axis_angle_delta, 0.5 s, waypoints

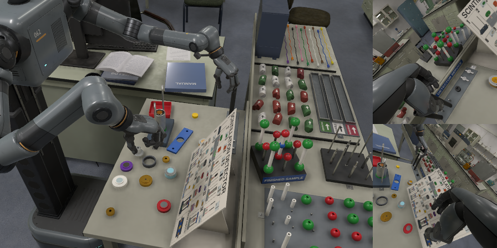R 545 -313 317, 0 -1 -100, 77 64 0, 44, tips 16 16 123, 26 77 124, 6 77 125, -13 41 66. L 735 200 200, -1 0 -100, -93 36 1, 28, tips 17 -24 123, 26 -69 125, 6 -69 124, -13 -40 67. Base. Camera 769 -923 958, -13 74 -66, 98 18 2

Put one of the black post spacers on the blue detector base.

right position: 0.0 0.0 0.0; rotation: 0.63 0.76 0.16 0.1; gripper: 4.4; thumb: 0.0 0.0 0.0; index: 0.0 -0.1 0.0; ring: 0.0 0.0 0.0
left position: 4.0 2.4 -1.4; rotation: -0.03 -0.03 -1.00 2.1; gripper: 2.9; thumb: 0.0 0.1 0.0; middle: 0.0 0.0 0.0; ring: 0.0 -0.1 0.0
base: 0.0 0.0 0.0
